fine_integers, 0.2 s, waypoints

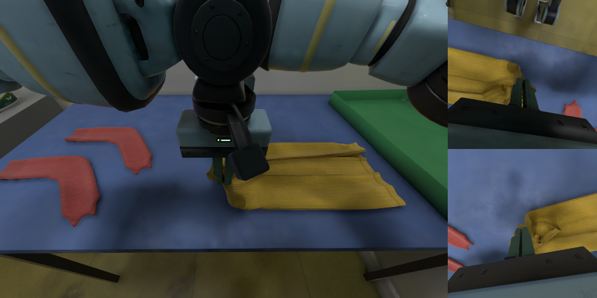R 573 -2 98, 0 0 -100, 2 -100 0, 2. L 419 0 99, -1 0 -100, 0 100 0, 4. Base. Head 0 45. Camera 255 0 332, 71 0 -71, 0 -100 0
57312,-213,9834,31391,251,48,209,41899,3,9930,54,-31319,-47,406,0,0,0,-7,7849

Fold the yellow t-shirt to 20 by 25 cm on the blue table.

57314,-2011,11734,31373,260,15,0,41898,-1896,11830,58,-31315,-29,0,-1,-8,0,-29,7842
